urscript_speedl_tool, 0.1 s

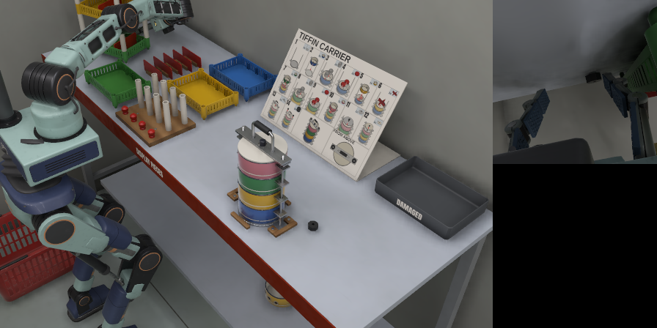R -417 981 2088, -66 52 54, -64 0 -77, 89. Base. Camera 1011, 0 63 78, 100 0 0

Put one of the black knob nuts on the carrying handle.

speedl(in_tool([-0.006, 0.006, 0.025, 0.00, 0.00, 0.00]), a=5)
rq_move(91)
set_base([0.000, 0.000, 0.00])
